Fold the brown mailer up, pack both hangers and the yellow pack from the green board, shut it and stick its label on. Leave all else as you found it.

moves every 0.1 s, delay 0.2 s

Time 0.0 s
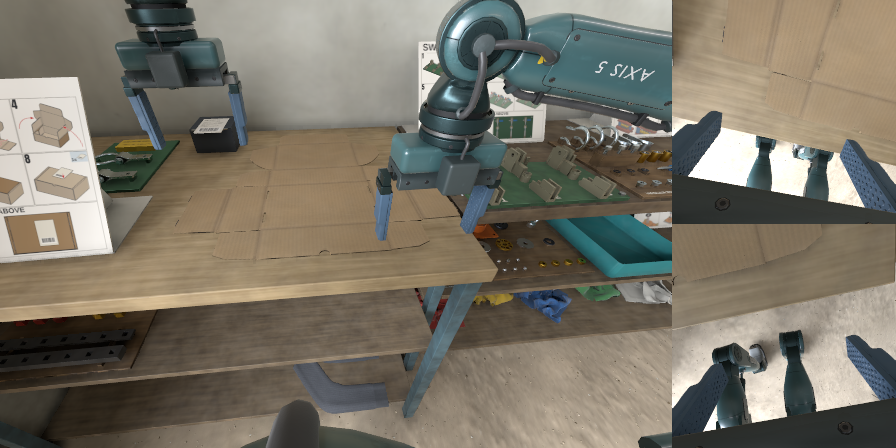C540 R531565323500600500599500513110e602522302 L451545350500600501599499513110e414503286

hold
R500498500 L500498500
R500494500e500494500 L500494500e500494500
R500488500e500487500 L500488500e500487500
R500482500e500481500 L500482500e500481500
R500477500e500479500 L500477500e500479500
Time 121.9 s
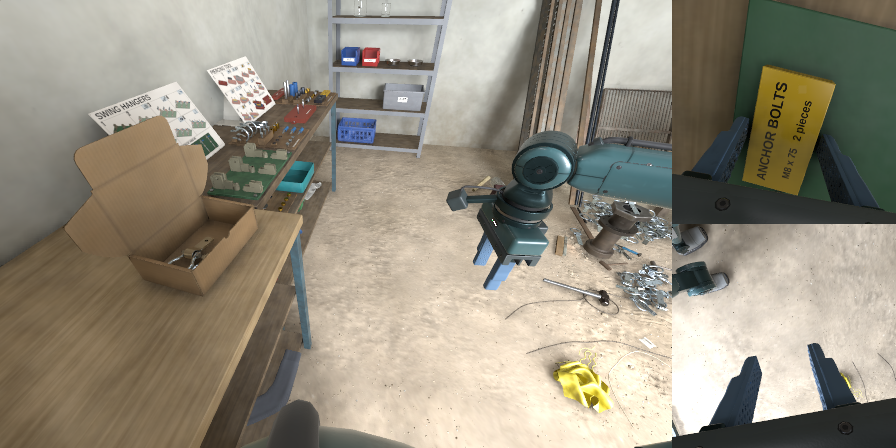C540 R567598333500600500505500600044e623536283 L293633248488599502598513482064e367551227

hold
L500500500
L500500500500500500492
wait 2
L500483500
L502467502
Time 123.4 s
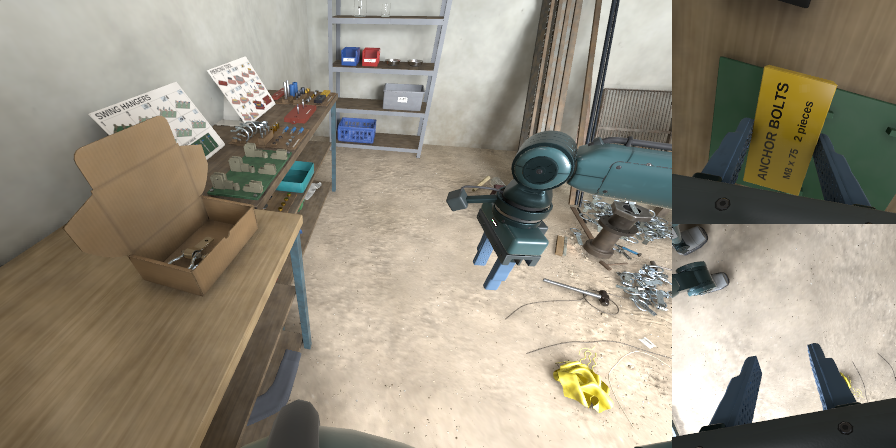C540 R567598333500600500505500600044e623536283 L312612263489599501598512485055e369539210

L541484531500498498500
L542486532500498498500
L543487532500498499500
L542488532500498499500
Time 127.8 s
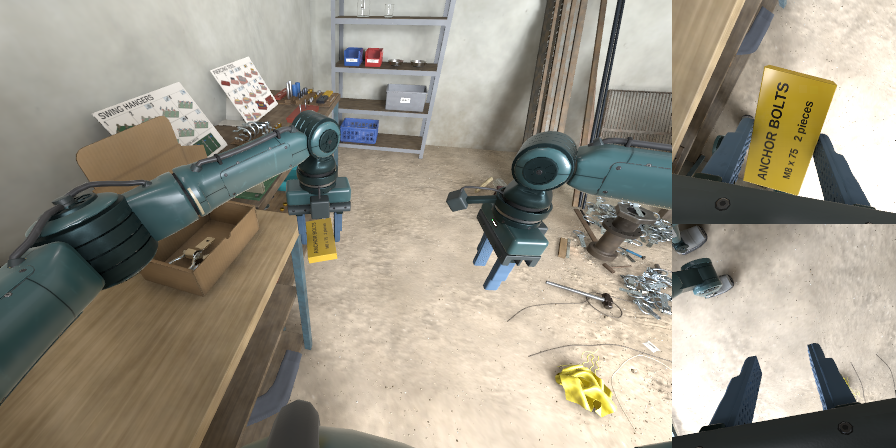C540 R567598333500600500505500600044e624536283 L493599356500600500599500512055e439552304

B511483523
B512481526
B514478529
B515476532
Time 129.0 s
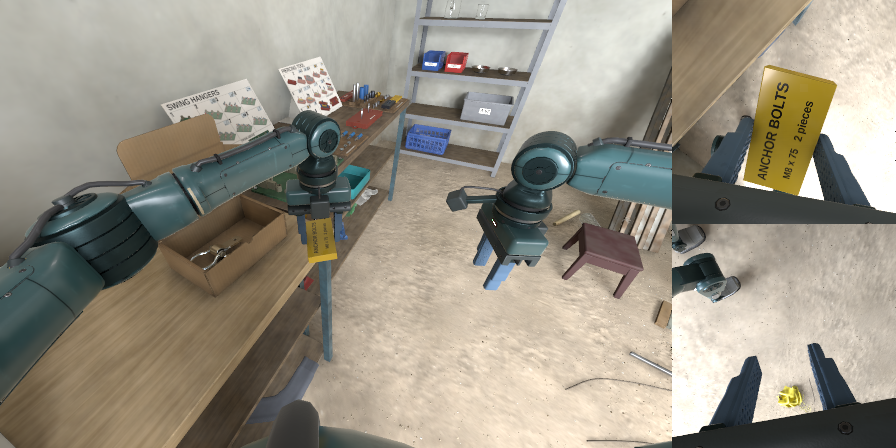C540 R567598333500600500505500600044e624536283 L493598356500600500599500512055e439552305

B525463551
B525461552
B525461552
B526461553
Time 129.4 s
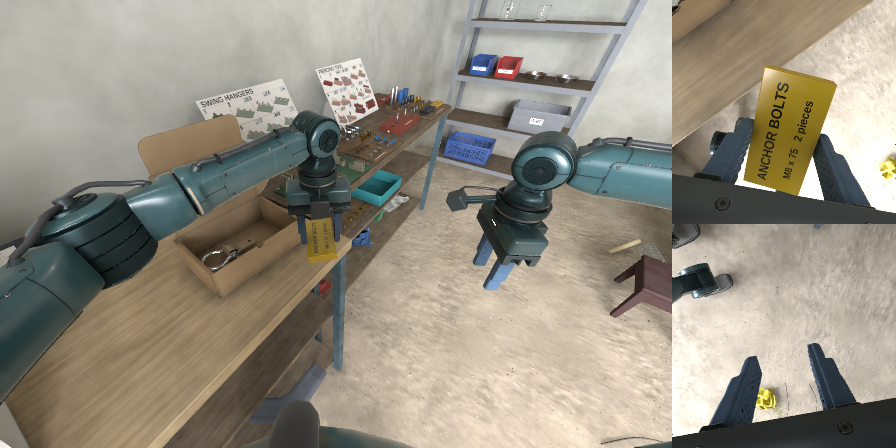C540 R567598333500600500505500600044e624536283 L493598356500600500599500512055e439552304

B526461554
B526461554
B526461554
B525461553
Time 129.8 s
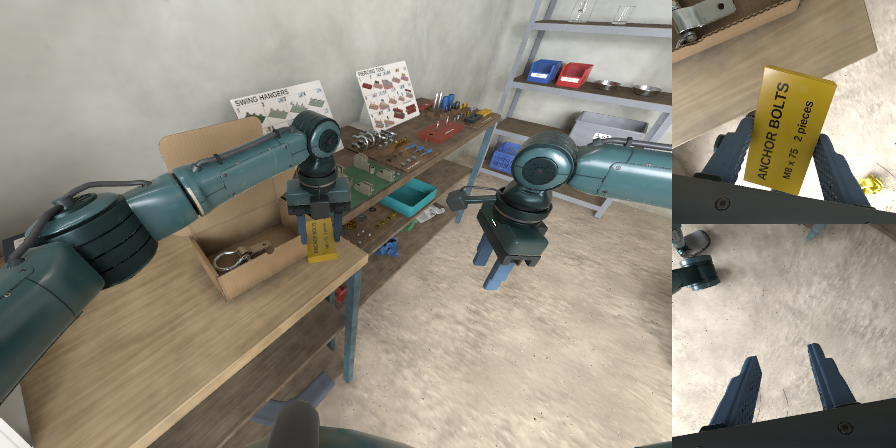C540 R567598333500600500505500600044e623536283 L493599356500600500599500512055e439552304

B525461552
B524462551
B524464550
B523465548
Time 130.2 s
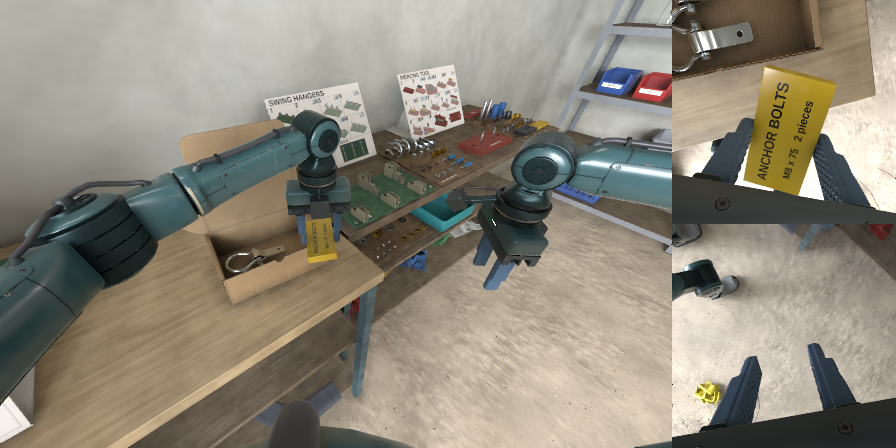C540 R567598333500600500505500600044e623536283 L493599356500600500599500512055e439552304

B522466546
B521467544
B520468543
B519470541
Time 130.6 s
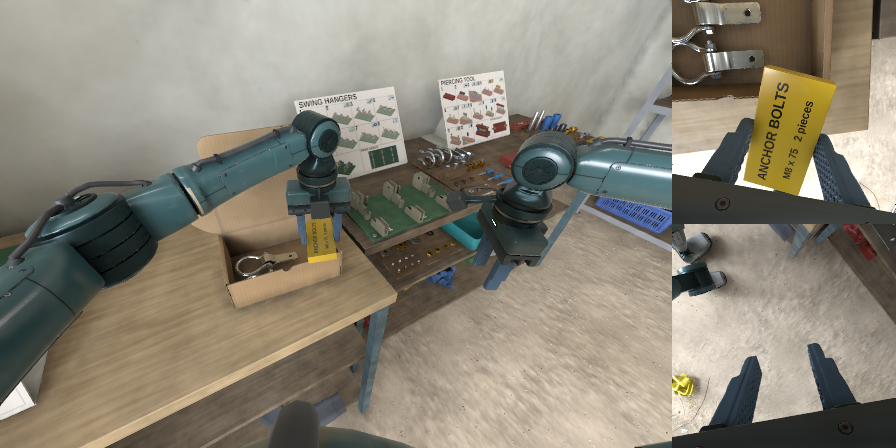C540 R567598333500600500505500600044e623536283 L493599356500600500599500512055e439552304

B518472537
B517474534
B515477531
B513479529
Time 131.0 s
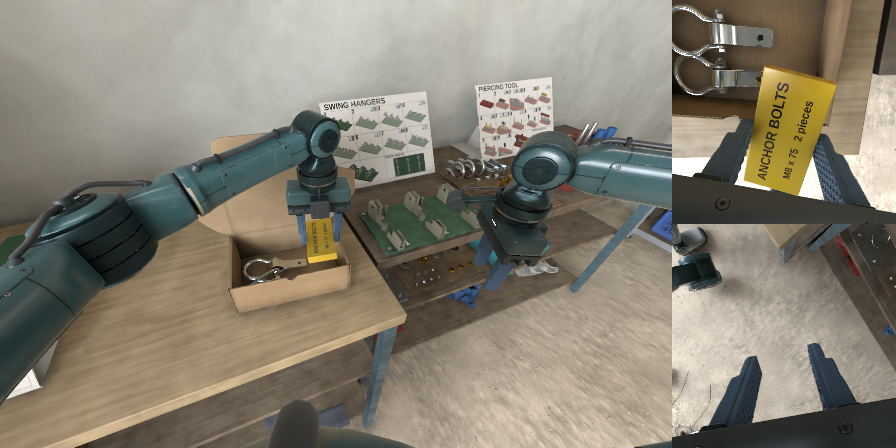C540 R567598333500600500505500600044e623536283 L493599356500600500599500512055e439552304

B511481526
L500499499 B510483522
B509486518
B507489515
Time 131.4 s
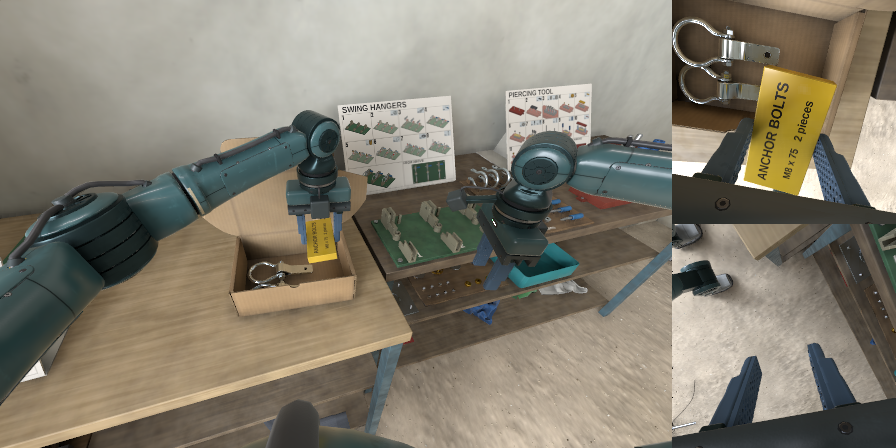C540 R567598333500600500505500600044e623536283 L493599356500600500599500512055e439552304

B505491512
B504494508
B502497504
hold
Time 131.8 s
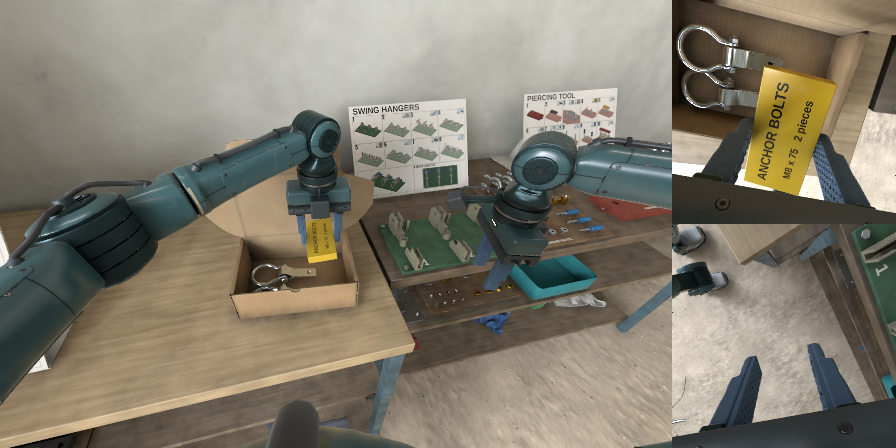C540 R567598333500600500505500600044e624536283 L493599356500600500599500512055e439552304

hold
hold
hold
hold
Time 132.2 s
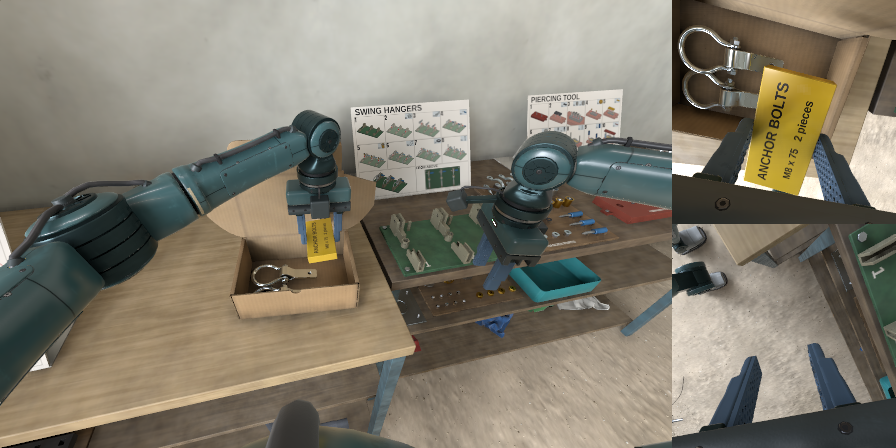C540 R567598333500600500505500600044e624536283 L493598356500600500599500512055e439552304

L503515502
L507530505
L508538506
L508537506
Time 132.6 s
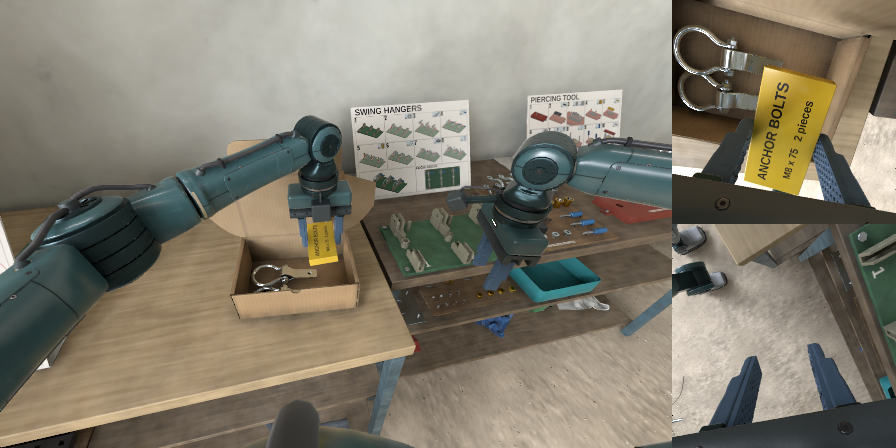C540 R567598333500600500505500600044e624536283 L493603357500600500599500512055e440553304

L506537504
L504537503
L503538502
L503536501
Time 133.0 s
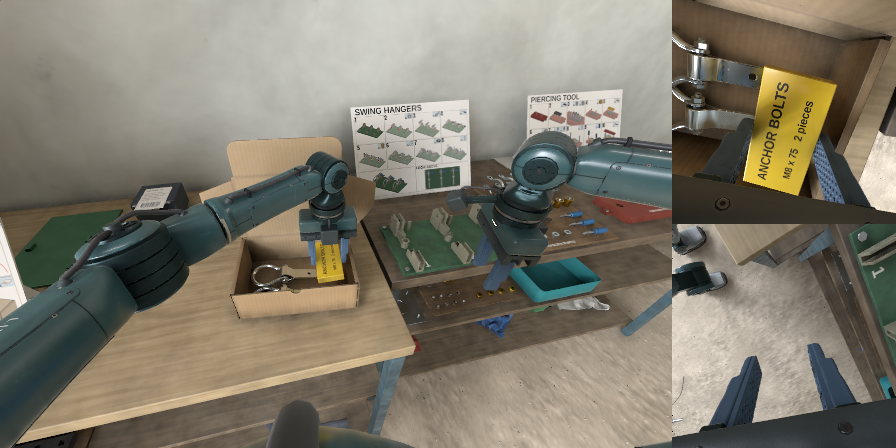C540 R567598333500600500505500600044e623536283 L496619359500600500599500512055e446560303

L501529501
L501520500
L500510500
L500503500500500500510
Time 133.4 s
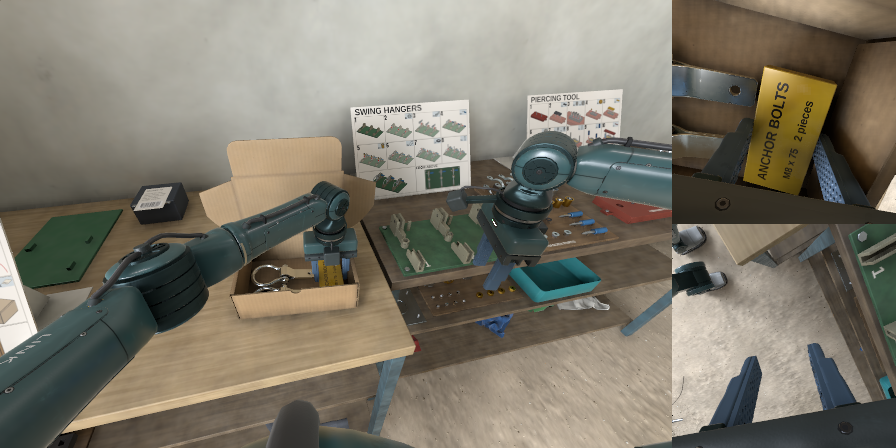C540 R567598333500600500505500600044e623536283 L497633359500600500599500512055e451567301

L500501500500500500506
hold
L501501500
hold
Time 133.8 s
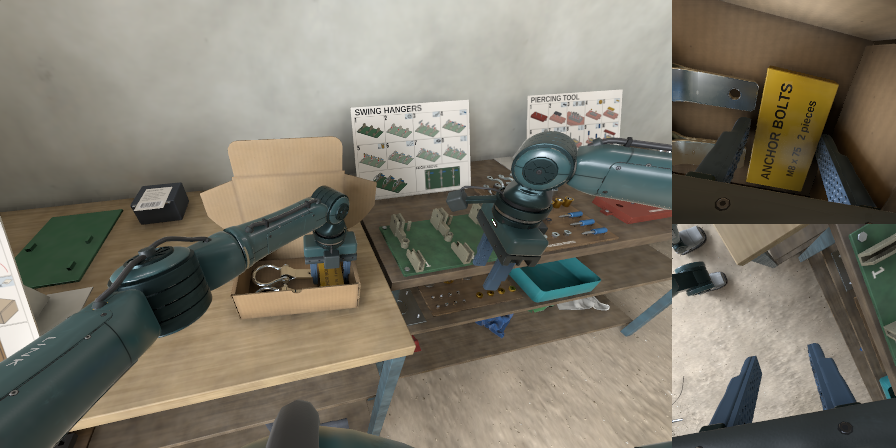C540 R567598333500600500505500600044e624536283 L497634359500600500599500512061e452568301

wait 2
R486492517501498505500 L500479499e492488505
R472485533502496510500 L498457498
R465481540503495512500 L496447497
R465481541503495512500 L492450495500501500500
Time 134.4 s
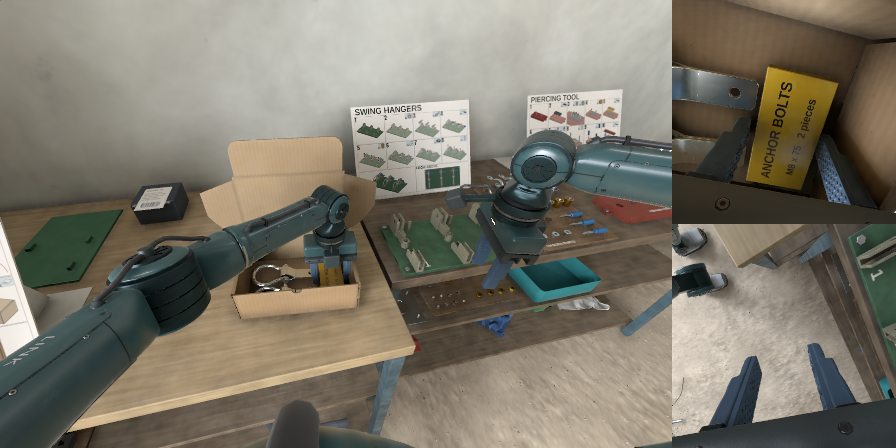C540 R565597335497600501504499600044e622535285 L497631359500600500599500512061e450567301

R465481541504496512500 L484464493502508499500
R465482540504496512500 L476478492505514498497
R466482540503495512500e474496523 L471485491506517498500
R466481541503495512500 L471486491506517498500e455494492
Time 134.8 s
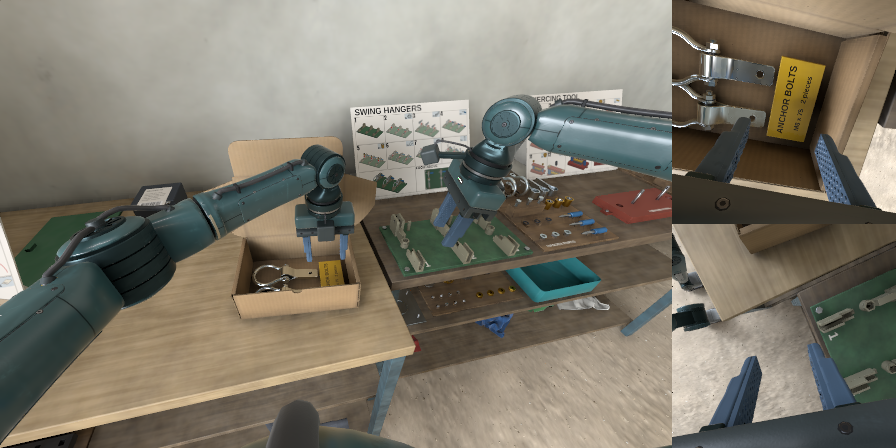C540 R550589353480598504497495600044e613534296 L494611357501600502600499507061e440559303

R466480541504496512500 L472486493505517497500e459495490
R466481540504496512500 L472486494505518497500e463496489
R466482540504496512500 L472486496506518498500
R468483538504496511500 L472485498506517498496
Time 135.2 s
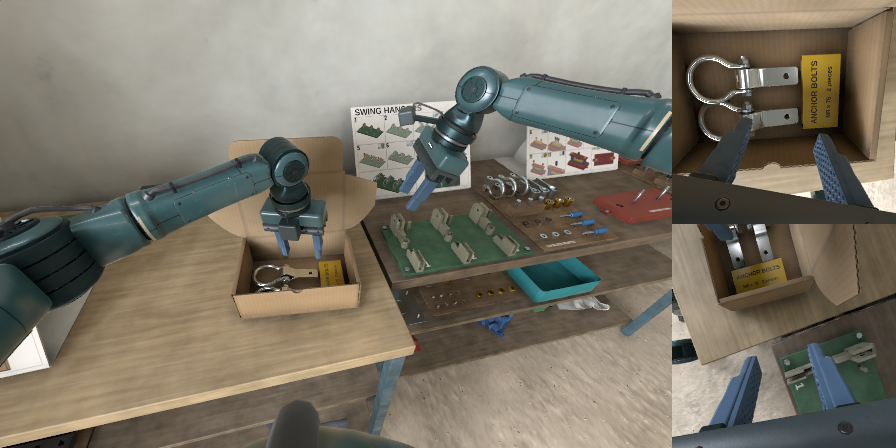C540 R535581370463593506492490599044e601533306 L482605353506599511598496482058e421558300

R480489523502497507500 L473484500506517497500
R493496508 L473484502506517497495
L473484503506518498500
R501500500501501500500 L474484505506518498500
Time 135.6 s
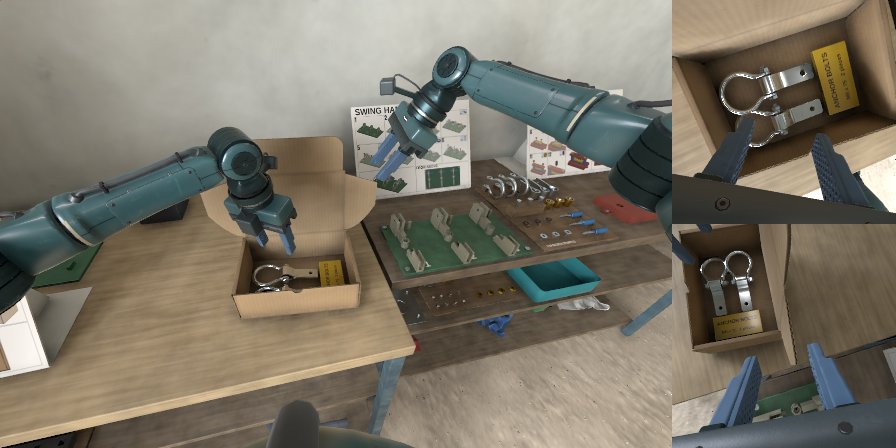C540 R523574384449586506488485598044e586534314 L470599352513598517590495457054e407556294

L473484507506517497500
L473484508506517497497
L474485509506517498500
L475485511506518498500
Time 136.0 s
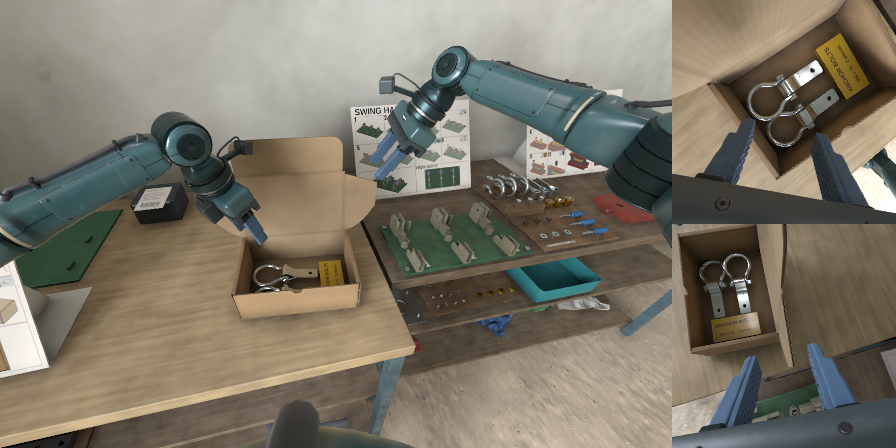C540 R523574384449586507488484598044e586535314 L460592354521596521577497437053e397554288

L476484513506518497500
L477485514506517497497
L477485517506517498500
L478485518506518498500
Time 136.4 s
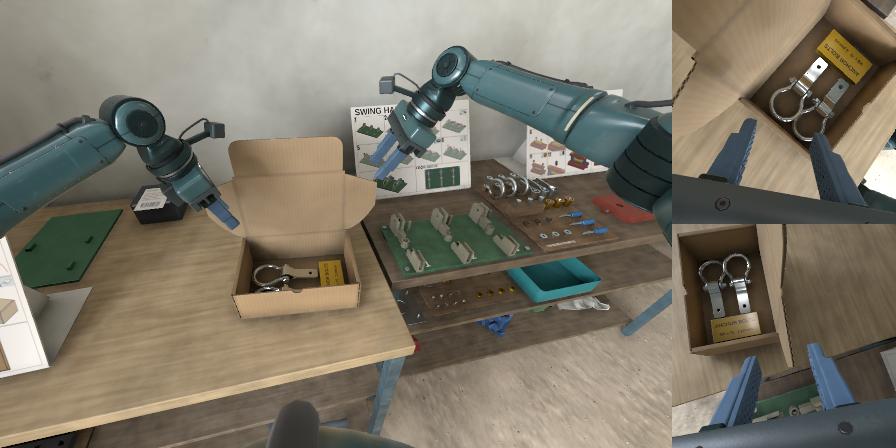C540 R523574384449586508488484598044e586534314 L447585358531592523556502417050e392553284

L479485520507518497500
L480486520507518497497
L480486521507518498500
L482486520506516498500
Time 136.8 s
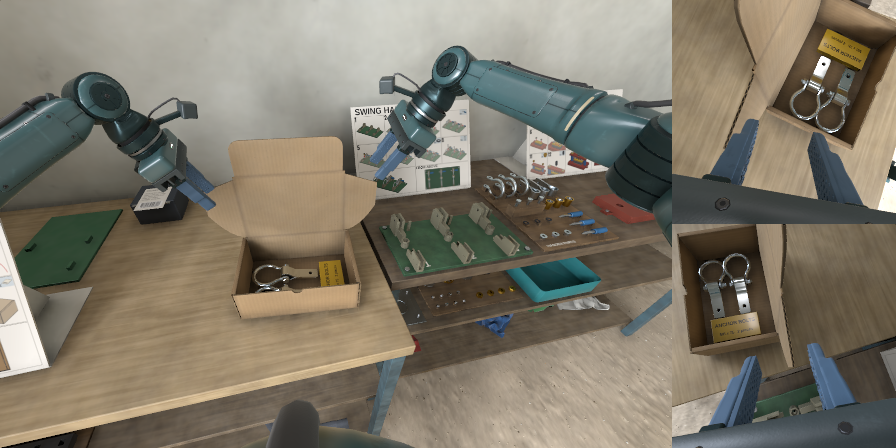C540 R523574384449586508488484598044e586534314 L438578366541589522533508406047e393551285

L489491513504510499500
hold
hold
hold
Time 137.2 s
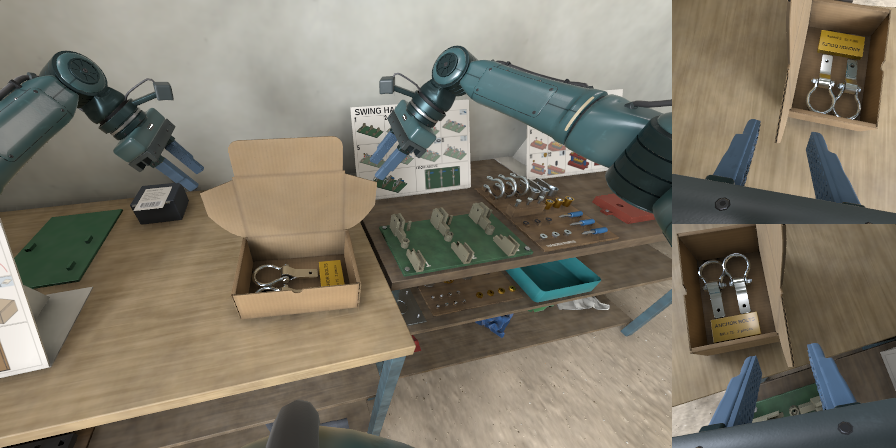C540 R523574384449586508488484598044e586534313 L431573373548585519512515402044e400547291

L499501500
hold
hold
R501500501
hold
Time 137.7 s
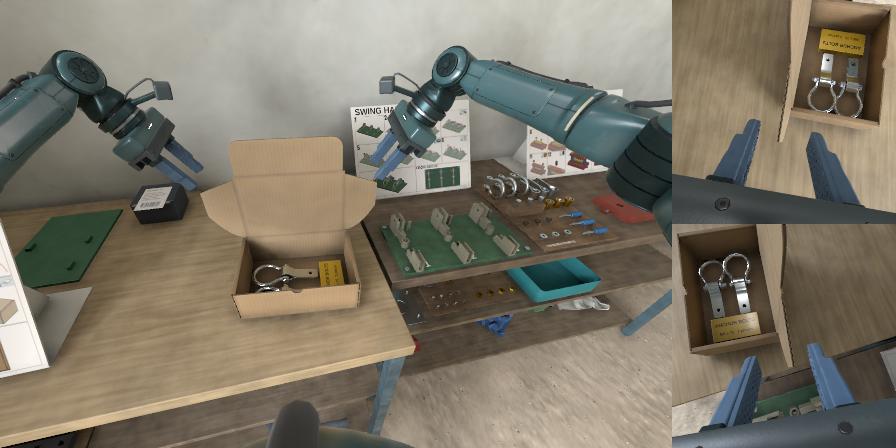C540 R523574384449586508488484598044e586534314 L430573373548586519512516402044e400547291

hold
hold
R492516503498500500494 L512516505498500500494
R485531506496500500480 L523531509496500499480
R484534506495500499500 L523534510495500499500e519507511
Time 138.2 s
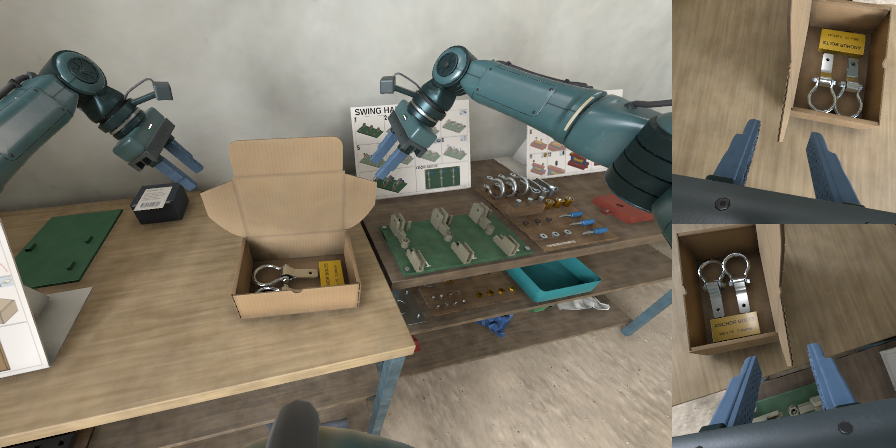C540 R523574384449586508488484598044e586535314 L430573373548586519512516402044e400547291

R487525504495500499477 L515525506496500500481
R492513499496500499500 L508513501496500500500
R496506497497500500485 L505507498496500499485
R499503497497500500500 L502502497497500499500
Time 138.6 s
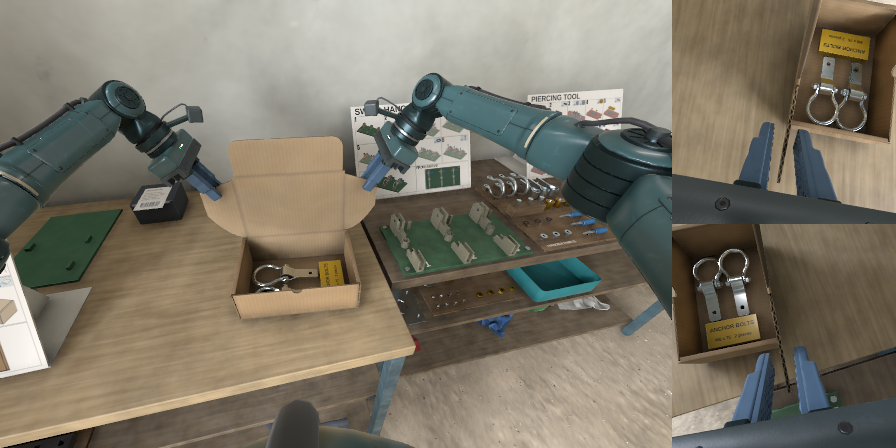C540 R517587386450586502488491599016e577540317 L438585377549586514512509401015e407550295

R500503496497501500500 L502501497497498500500
R499503495499508500500 L502502496499492500500
R499504493500515500500e527495492 L502502494501485500500
R499505491501519501500 L503503492502481499500
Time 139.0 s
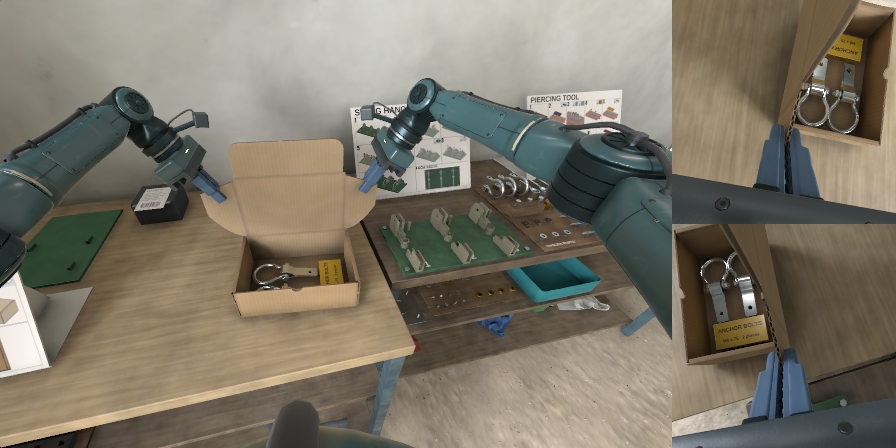C540 R516588385450586498489496599003e575541318 L439587376549586510513504401002e409550296

R499505491501520501500 L504503492502480499500
R498505492500520502500 L504503493501480499500
R497505494499520502500 L504503494500481499500
R497505494499521501500 L505503495499481499500
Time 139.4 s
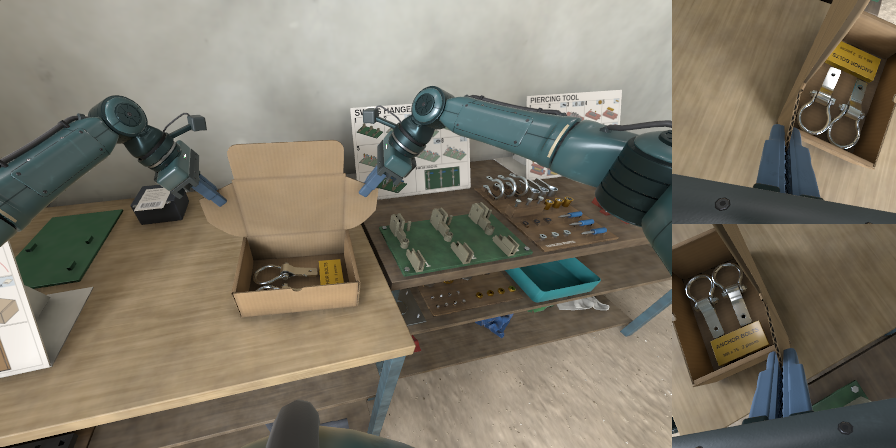C540 R516588382450586513513493599002e587539314 L440587373545585525538507408002e397555288

R497506495499521501500 L505503495499480498500
R497506495498520501500e505489496 L506503495499480498500
R496506495498520501500e501488498 L506503496499480499500
R496506496498520501500e498487499 L506503496499481499500
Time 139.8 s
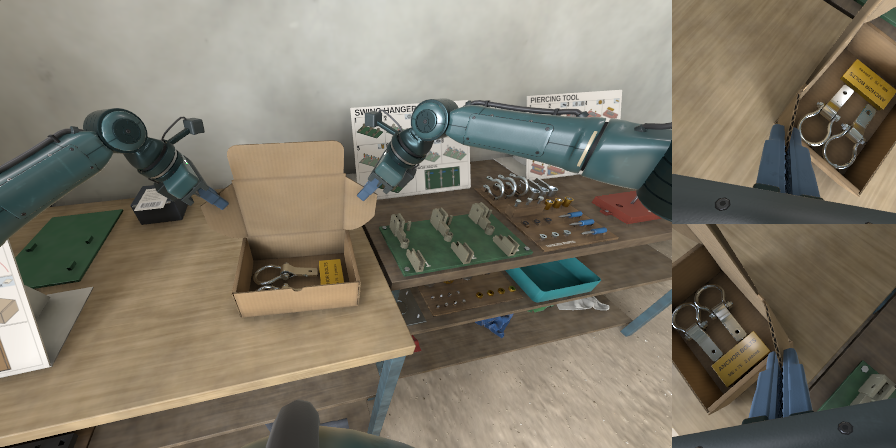C540 R515588380454584528542493591002e594536311 L441587371538584538563507423002e392557283

R496506496498521501500 L506503496499481499500
R496506496498520501500 L507503497499481499500
R497507496498520501500 L507503497500481498500
R497507497498520502500 L507504497500481498500
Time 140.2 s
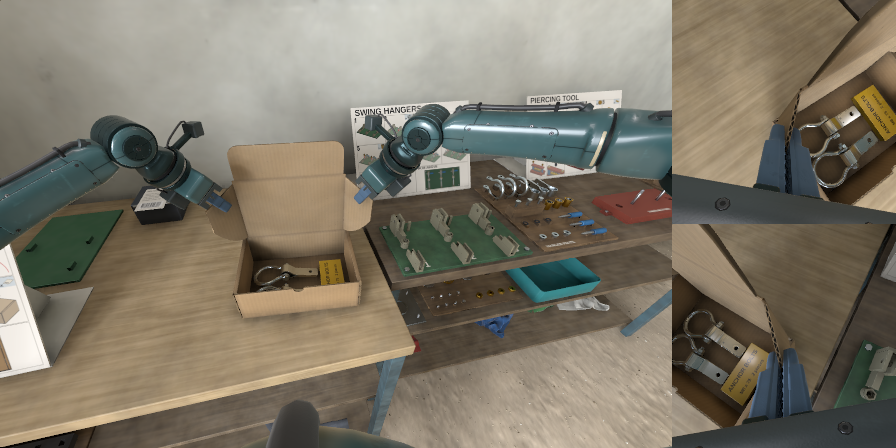C540 R514588378462583540566494575002e594530310 L443587369527583548583505444002e389557281

R497507497498521502500 L508504498500481498500
R497507498498521501500 L508504498500481498500
R497507498499521502500 L508504498500481498500e507499507
R497508497500521502500e485495505 L508504497502481498500
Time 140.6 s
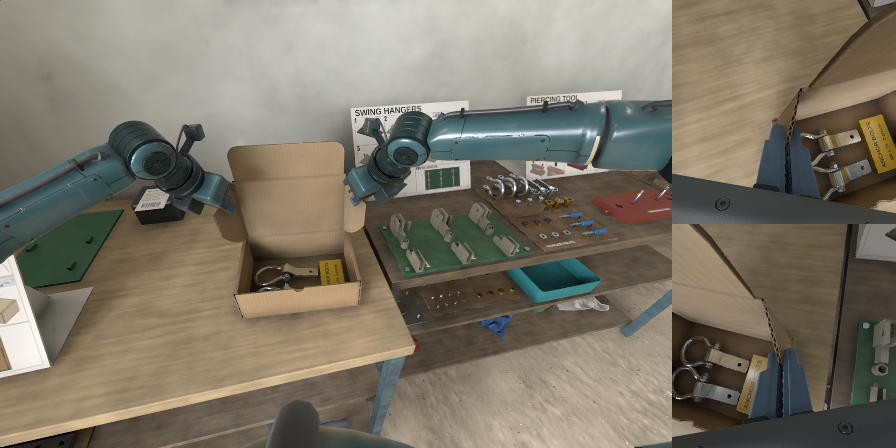C540 R512588376472582550585496553003e591527311 L445588368514582555596504471002e391558282

R498508496501521503500e485497505 L508505496503482498500
R498509495503520503500e486499505 L508505495505482498500
R499510494504520504500 L509506494506482498500
R500511492506519505500 L508508492508483497500
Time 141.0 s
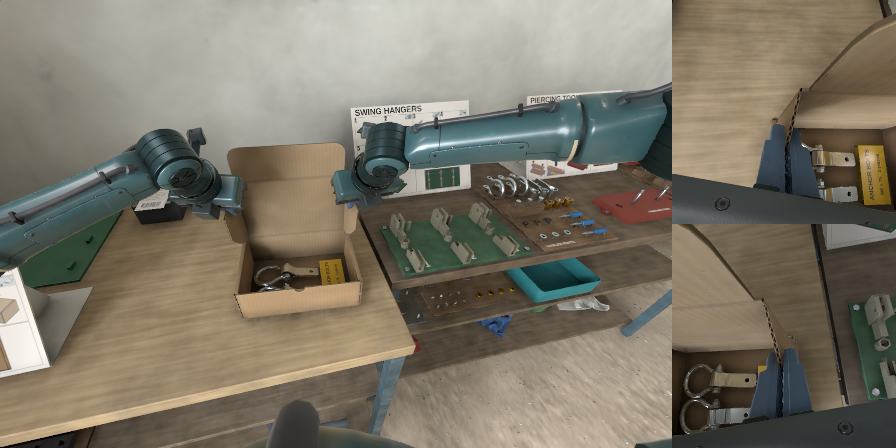C540 R509588374485579559596498527003e585524313 L448588367499580560600502499002e393558285

R500513488509516505500 L506510489511485497500
R502517486512511505500 L505514486514490498500
R504519484514507505500 L503516484516494499500
R505521485515504504500 L502519484516497499500
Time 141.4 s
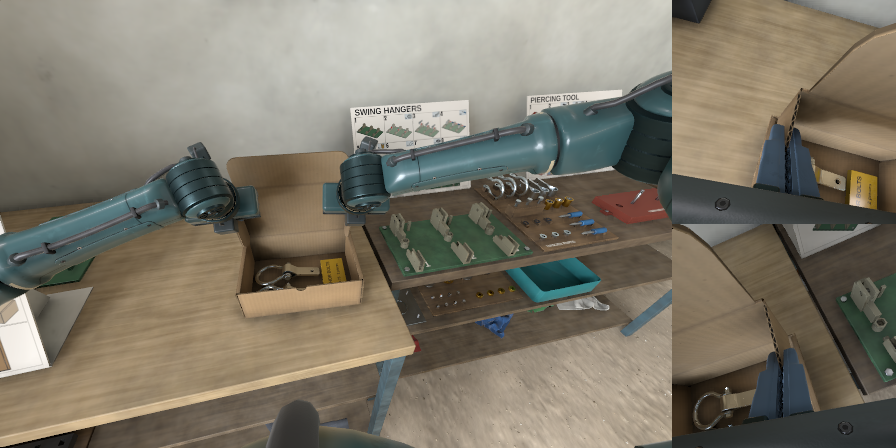C540 R508590369496570571600503502003e579526315 L451590363485570570597497523002e396562285

R505522486516503503500e493522505 L501521485516499499500
R505524487517502503500e489525506 L500524486516500500500e494520483
R504526488517501504500 L500526487517501500500e496520483
R504528489517501504500e492542503 L500529489517501499500e498522482
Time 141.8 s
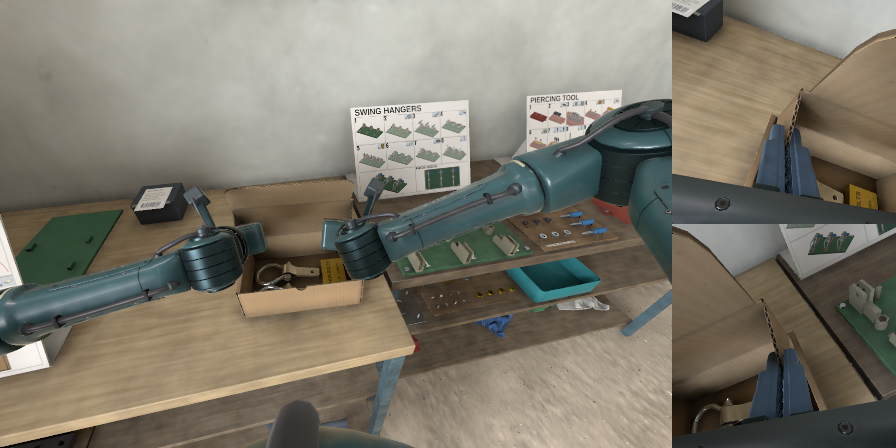C540 R508596363497549587600509499003e577534317 L452595356480548586596492527002e394571280

R504528490515501504500e498550498 L499530490515501498500e500523484
R503520494509501502500e501536497 L499522494508501498500
Re503513498
R502503500498501501500 L498507501
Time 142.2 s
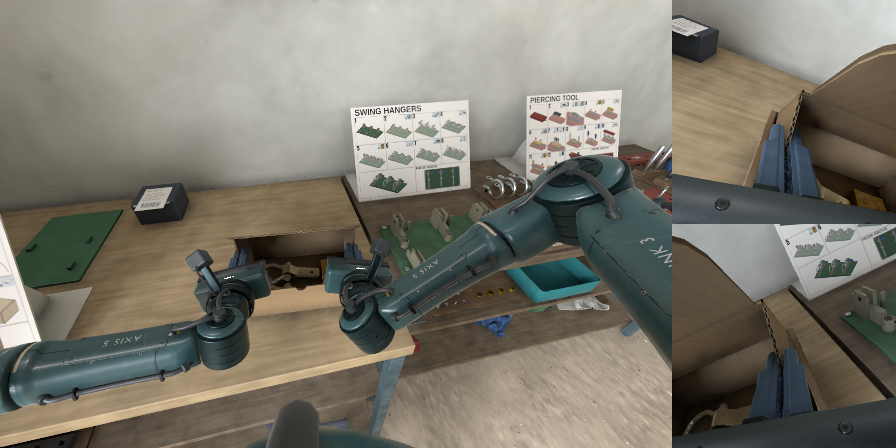C540 R509606357494522597599514503003e573551318 L453604350480521596597487523003e394581274

hold
R503502501498500500512 L498506501497501498512
R504501500497499498500 L497505500497503500500
R504499498496498497524e510497498 L498499498496504502519
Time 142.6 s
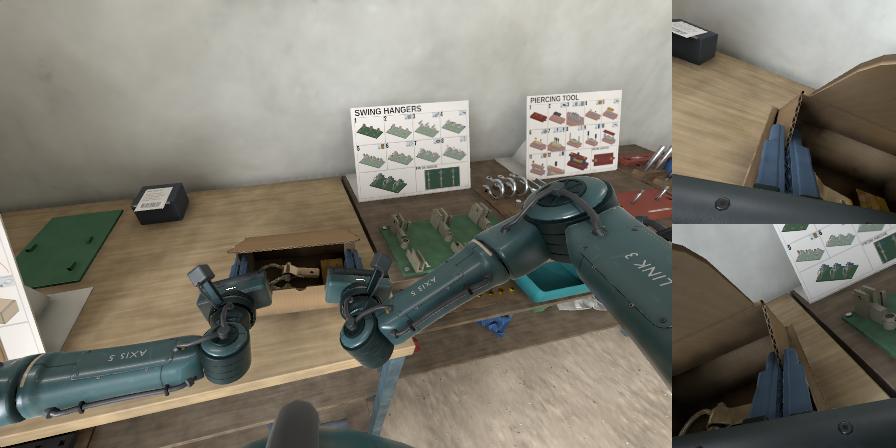C540 R509608356494518598599514503003e573555318 L453606350480518596597487522002e394582273

R502495493491500498500e510495498 L499495492491501500500
R503494488486503499508e510489499 L500493487485498498505
R504494483486503494500 L499494483484496503500
R505496481488502488500 L499495482485497509500
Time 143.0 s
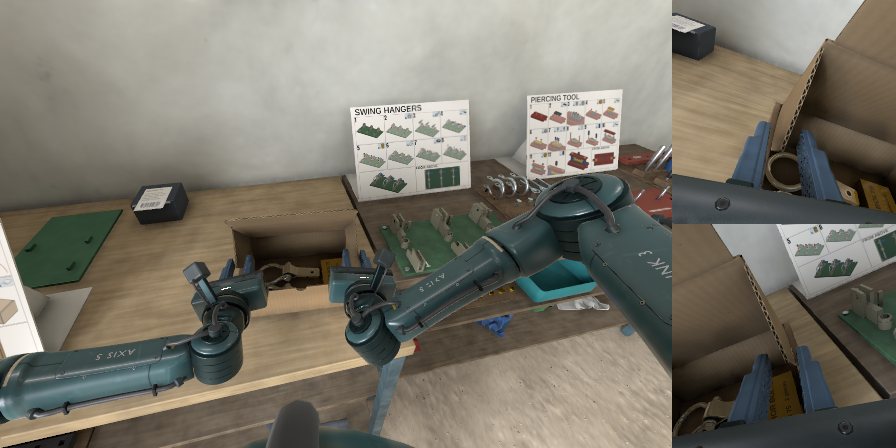C540 R510607355494525597599510504027e576553317 L452606348483525595597490520027e392580272

R503497485489500485500 L501496485486500512500
R501495490490497485500 L503495490487504513500
R499495494491494486500 L504495495487506512500
R497495496491493486500e497480501 L504495497487507511500e502493507
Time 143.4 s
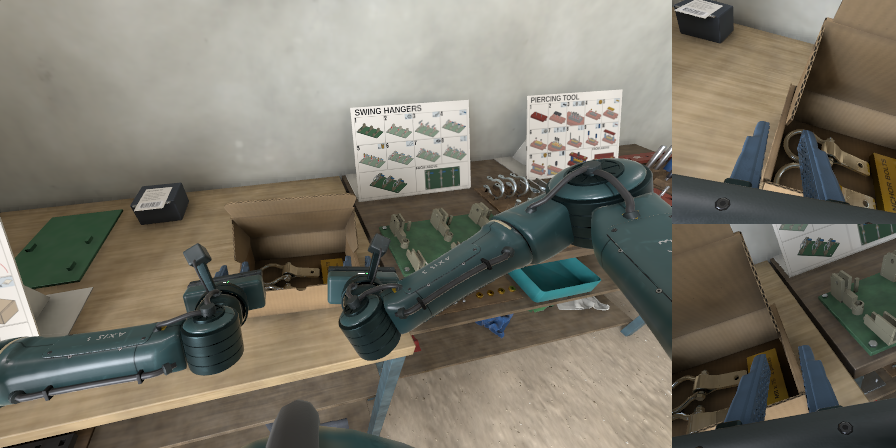C540 R512605348502543590600496500028e576548317 L452604341476544587597504525028e393577275

R496495497490492486500e496479501 L504495498487508511500e502484511
R496494497490492486500e498480500 L504495498487509512500
R497494497490492487500e497482499 L504494498487508512500
R497495497490492487503 L503494498487508511503
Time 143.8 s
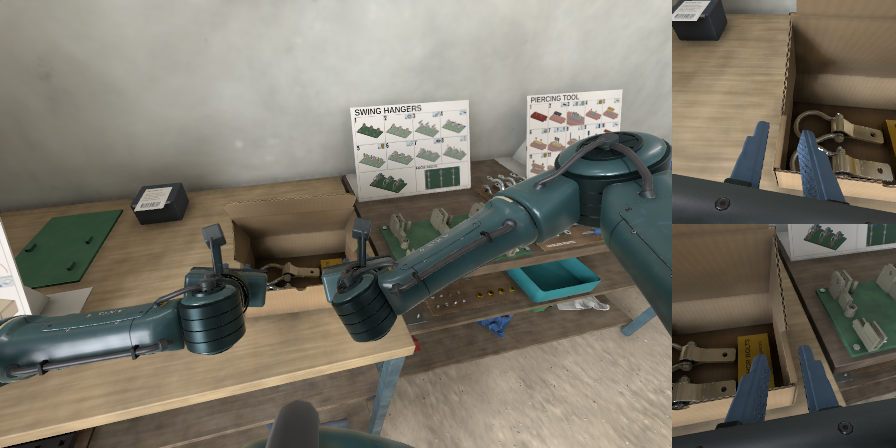C540 R511603346504555584596476512028e575540317 L454602339476556580596524512028e394572279

R498493497490492486500 L501492499487509511500
R500491498491491487507 L498489499487510510508
R504487501491489488500 L494484500488511509500
R510483503491488490504 L489481501489513508504
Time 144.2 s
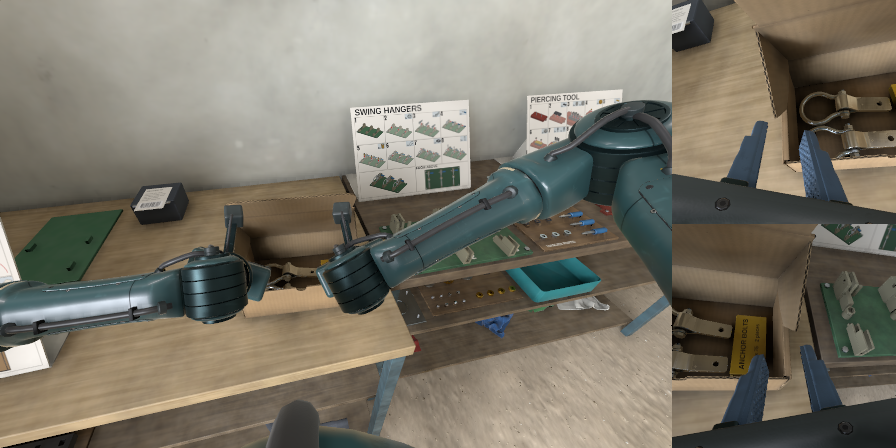C540 R510600345506566575588460527031e574533317 L455599338476566571591541493031e395565284

R512480504491487490500 L487480502489514508500
R512480504491486490504 L488479502489514507505
R511480505491486491500e519480487 L487479502489514507500
R512480505491487491506 L488480502490514507504
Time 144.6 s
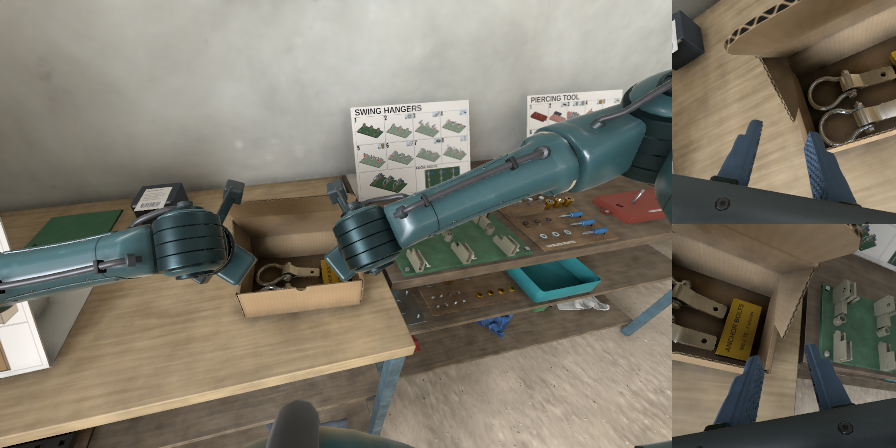C540 R513594345506573568576453545040e580524314 L452592338479574564583548472040e391556282

R510482505490487492500 L492484502493516507500
R507485506489487494505 L496488503495517507504
R505488506488487496500 L498491503496518506500
R505489506487487496505 L499491502497518505504
